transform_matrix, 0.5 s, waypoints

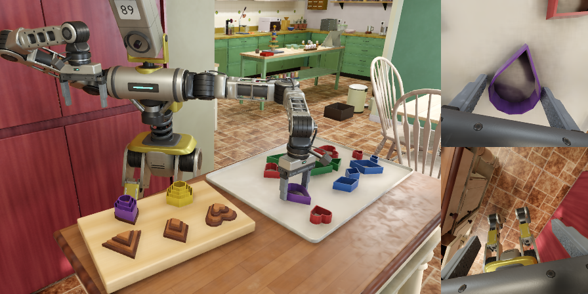R 325 -106 252, 0 0 -100, 0 -100 0, 110. L 361 556 20, 1 0 -100, 71 -70 0, 82. Base. Camera 1267 469 546, -91 -14 -40, -16 99 1
right matrix: 1.000 0.000 0.000 0.325 0.000 -1.000 0.001 -0.106 0.000 -0.001 -1.000 0.252; gripper: 0.110
left matrix: 0.702 0.712 0.006 0.361 0.712 -0.702 0.002 0.556 0.006 0.002 -1.000 0.020; gripper: 0.082
base: 0.000 0.000 0.000

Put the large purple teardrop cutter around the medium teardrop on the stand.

left matrix: 0.702 0.712 0.007 0.361 0.712 -0.702 0.003 0.556 0.007 0.003 -1.000 0.031; gripper: 0.066
